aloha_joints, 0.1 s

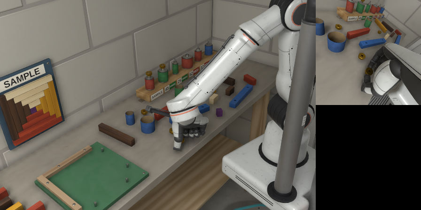R joints -69 2 133 -60 81 126, 314 266 -2, 12 7 -99, 55 -84 1, 11, tips 24 43 155, 25 88 157, 9 62 105, -14 57 94, -30 55 84. Torso joints 410. Base. Camera -517 894 832, 71 -46 -54, -57 -82 -5
[-1.208, 0.034, 2.314, -1.048, 1.421, 2.207, 0.08, 0.024, 0.043, 0.155, 0.025, 0.088, 0.157, 0.009, 0.062, 0.105, -0.014, 0.057, 0.094, -0.030, 0.055, 0.084, 0.410, 0.000, 0.000, 0.000]

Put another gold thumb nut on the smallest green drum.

[-1.209, 0.039, 2.313, -1.047, 1.417, 2.211, 0.00, 0.025, 0.047, 0.153, 0.026, 0.083, 0.154, 0.009, 0.062, 0.101, -0.014, 0.057, 0.090, -0.030, 0.055, 0.080, 0.410, 0.000, 0.000, 0.000]
